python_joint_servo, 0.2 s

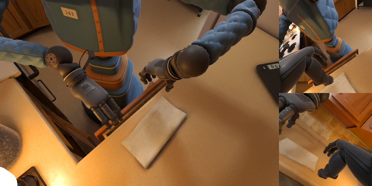R joints 81 5 -84 94 -151 42 -127, 508 210 1035, 29 41 -86, 50 70 50, 57, tips 16 10 123, 27 83 124, 6 84 125, -16 83 121. L joints 110 75 -100 113 124 -91 -87, 360 347 1035, 8 11 -99, 57 81 14, 57, tips 17 -10 123, 27 -83 124, 6 -84 125, -16 -84 121. Torso joints 364. Camera 685 311 1551, -46 -4 -89, -18 98 4
right.servo_j([1.412, 0.089, -1.473, 1.636, -2.644, 0.738, -2.212])
right.gripper.move(0.057)
right.move_thumb(0.016, 0.010, 0.123)
right.move_index(0.027, 0.083, 0.124)
right.move_middle(0.006, 0.084, 0.125)
right.move_ring(-0.016, 0.083, 0.121)
left.servo_j([1.912, 1.313, -1.752, 1.971, 2.161, -1.584, -1.523])
left.gripper.move(0.057)
left.move_thumb(0.017, -0.010, 0.123)
left.move_index(0.027, -0.083, 0.124)
left.move_middle(0.006, -0.084, 0.125)
left.move_ring(-0.016, -0.084, 0.121)
torso.move(0.364)

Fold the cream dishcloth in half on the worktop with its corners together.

finish()
